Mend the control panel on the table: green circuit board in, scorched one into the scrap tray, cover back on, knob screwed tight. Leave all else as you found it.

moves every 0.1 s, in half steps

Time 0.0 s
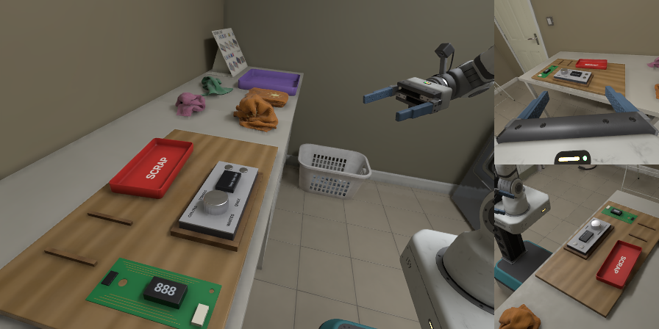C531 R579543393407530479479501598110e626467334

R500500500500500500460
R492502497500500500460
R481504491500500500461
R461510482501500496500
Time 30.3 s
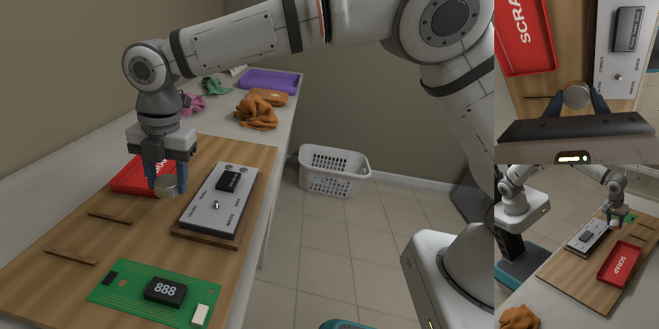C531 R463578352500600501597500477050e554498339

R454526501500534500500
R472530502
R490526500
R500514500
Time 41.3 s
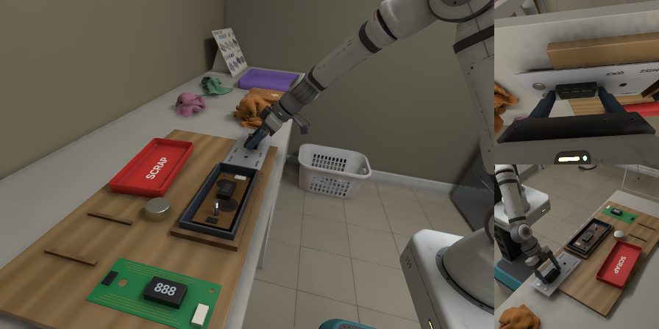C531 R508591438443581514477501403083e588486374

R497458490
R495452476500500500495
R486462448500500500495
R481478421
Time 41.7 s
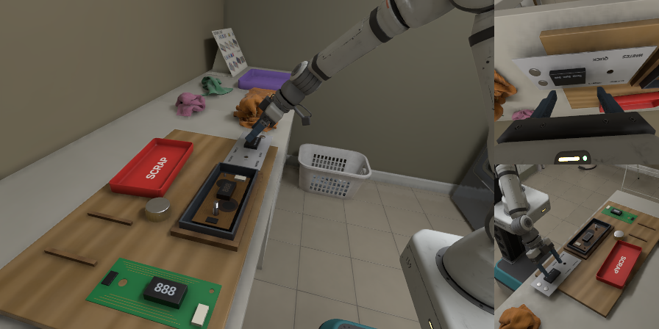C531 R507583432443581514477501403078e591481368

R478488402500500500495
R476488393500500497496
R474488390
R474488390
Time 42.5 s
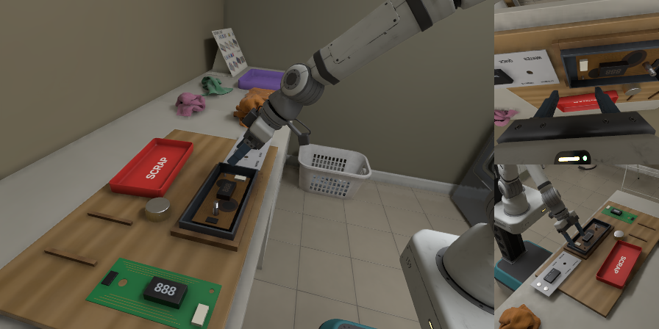C531 R496578387445582514476500403070e594473345

R477492406
R481500424
R489508455
R497512478
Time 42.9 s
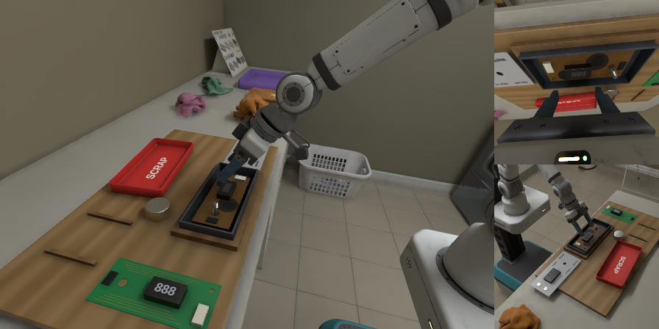C531 R492578371445582514477501403070e593473340

R499510494
hold
hold
R500500500
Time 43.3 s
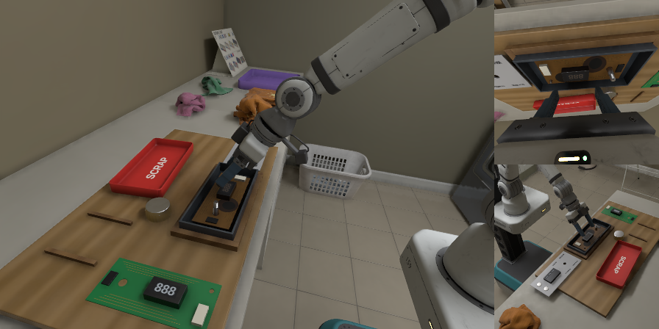C531 R491579370445583513477501403070e592473340

R500502500
R500512500
R500524500
R500536500
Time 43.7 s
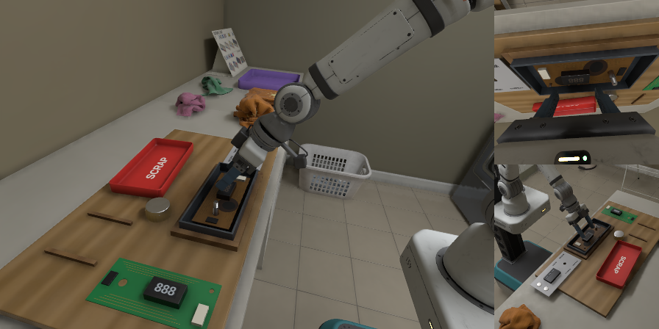C531 R491583370445583513477501403070e591473340

R500542500500500500495
R501540498
R501530498500502500495
R500516500500500500495
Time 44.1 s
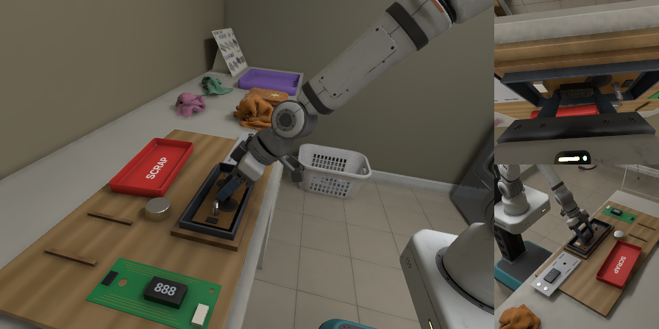C531 R491590370445583514476500403060e586476342

R500506500500500500495
R500500500500500500495
R501498498500500500495
hold
R500500500500500500495
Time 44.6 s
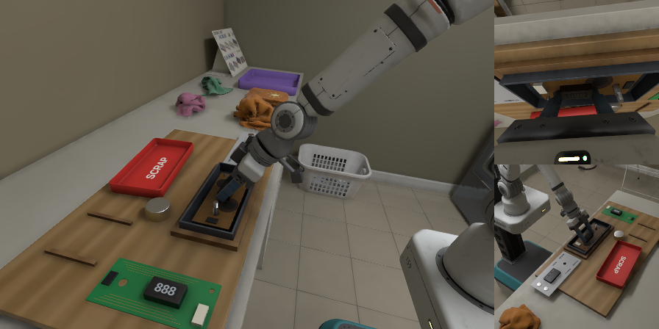C531 R491591370445583514477500403056e585476342

R500500500500500500504
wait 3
R500496500
R498486499
R498474499
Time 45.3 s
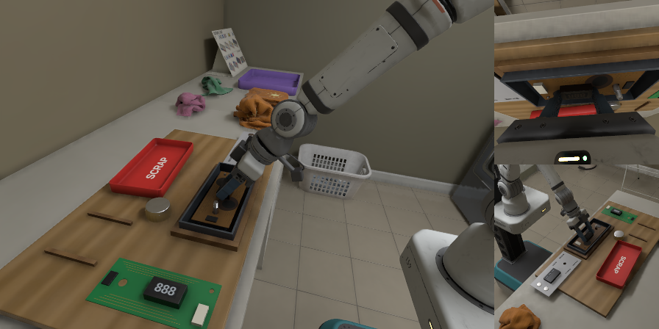C531 R491589370445583514477500403056e586476342

R501462498
R500452500
R499446502
R496448502
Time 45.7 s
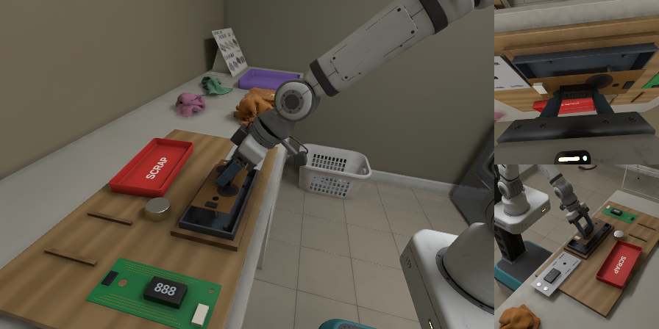C531 R491579370445583514477501403056e592473340

R483454510
R465464521
R439478540499496502500
R418492551499494502500
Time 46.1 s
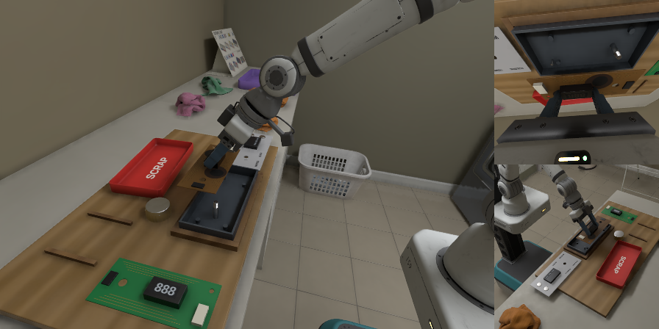C531 R482572376445583512478500402056e590474341

R406500558500492500500
R402502560500490500500
R404500561502490501500
R404500561502490501500
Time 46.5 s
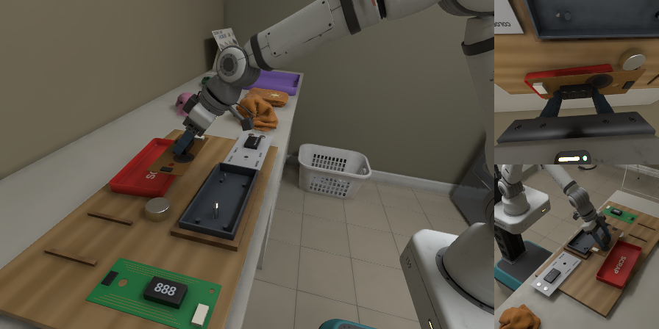C531 R461572389445583509485501401056e574484350

R406502558500492503500
R413510555
R436528540500498500500
R461544523
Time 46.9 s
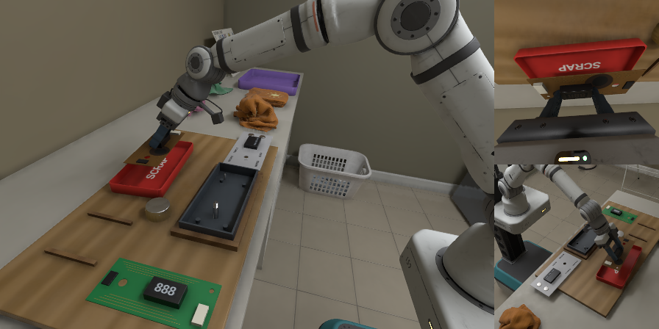C531 R445576399445583507488500401056e559498358

R483544510
R495532504500500503500
R502516501
hold
